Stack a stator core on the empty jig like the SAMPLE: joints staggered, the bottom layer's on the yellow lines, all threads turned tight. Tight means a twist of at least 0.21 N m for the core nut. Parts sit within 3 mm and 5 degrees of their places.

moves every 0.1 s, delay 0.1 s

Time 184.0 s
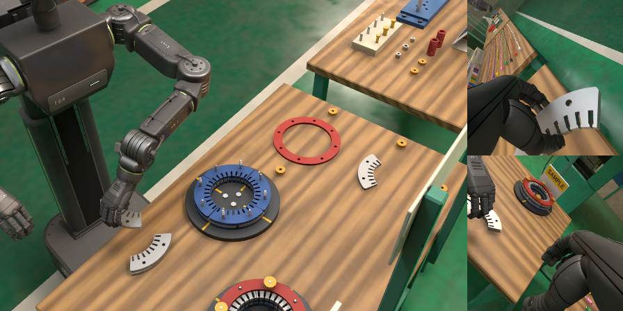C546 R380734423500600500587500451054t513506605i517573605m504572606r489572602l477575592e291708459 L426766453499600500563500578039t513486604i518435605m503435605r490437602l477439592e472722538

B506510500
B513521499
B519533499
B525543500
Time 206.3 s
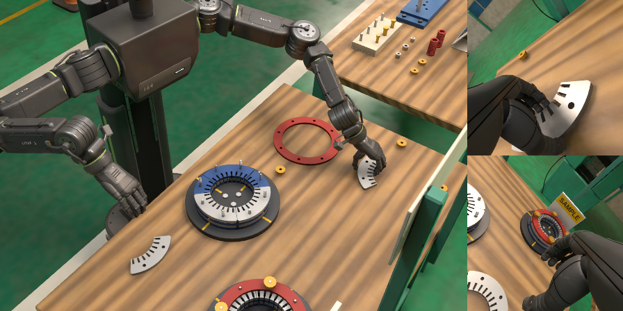C546 R440734437500600500587500451054t513506605i518572606m504572605r489573602l477575591e352709473 L598790513500600500406500533045t513490605i518433605m503433605r490429602l477430591e551728591

Lt500495500i500503500r500501500l500506500
Lt501484498i500507499m500504499l500504500
Lt502474494i499512497m500506498r500503500
L498498501t502473493i499514497m500507498r500504500
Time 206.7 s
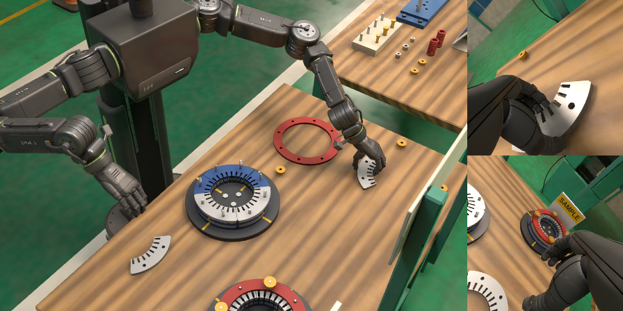C546 R440734437500600500587500451054t513506605i518572606m504572605r489573602l477575591e352709473 L598790513500600500405500533042t513488605i518434606m503434605r490429602l477436592e551728591

L492491500t502473493i499516497m500510498l500502500
L482481498500501500500i500517497
L463464495500503500500r500504499l500502500
L444449493500505500500t501474493
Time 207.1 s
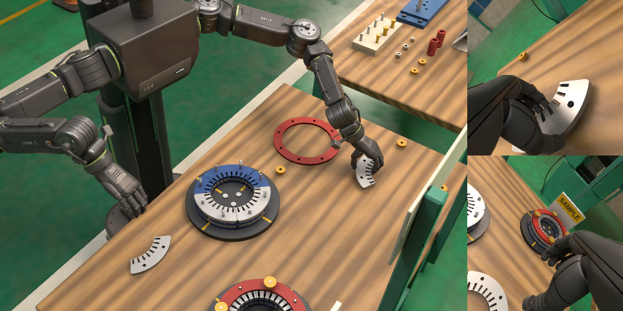C546 R441734437500600500587500451054t513506605i518572606m504572605r489573602l477575591e352709473 L596789513500600500406500533040t514487604i517434605m503433605r490431603l477438592e552727592

L427440490500507500500e505470508
L417441489500507500500e504456499
Re501500499 L413454489500508500500e501448488
L412469489501508501500e496445478
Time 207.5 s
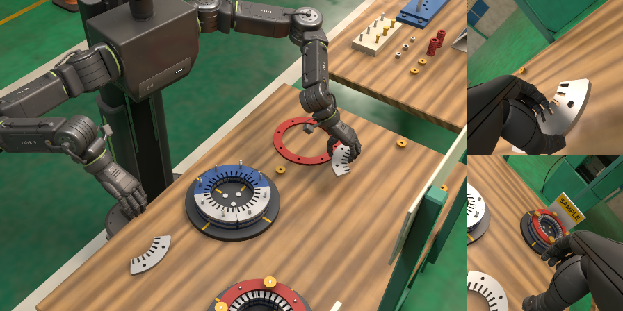C546 R440734437500600500587500451054t513506605i518572606m504572605r489573602l477575591e352709473 L573770509501600499408501540040t514487605i517434605m503434605r490432602l477439592e553719595

L412484490501508501500e490446467
L412493490501507501500t500473493e484446459
L412497491501507501500e476445451
L412498490501507501500e467444445
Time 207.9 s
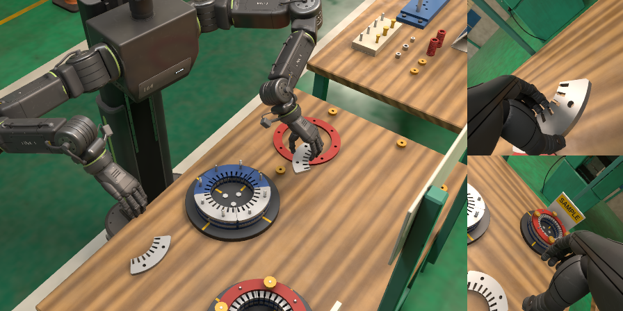C546 R440734437500600500587500451054t513506605i518572606m504572605r489573602l477575591e352710473 L548765505500600499412501547040t514487605i517434605m503434605r490432602l477439592e551702587

L412498490501507500500e456444440
L413499490500507500500e452457441
L413499491500507500500e453473444
L413499491500508500500e450482447
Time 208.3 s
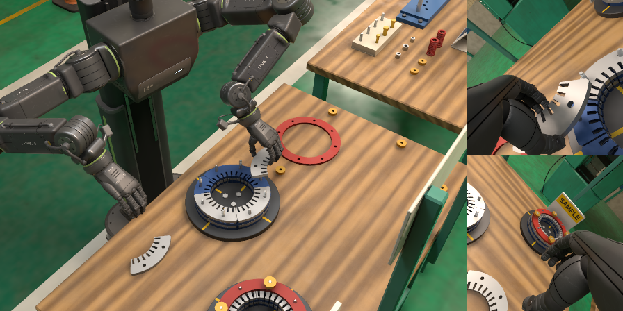C546 R440734437500600500587500451054t513506605i518572606m504572605r489573602l477575591e352709473 L516765501500600499416501554040t514487605i517434605m503434605r490432602l477439592e539685569

L417499491500508501500e449488451
L423500491500507500500t499473493e454498456
L439505493500505501500e468513465
L456510495500504501500e483524474
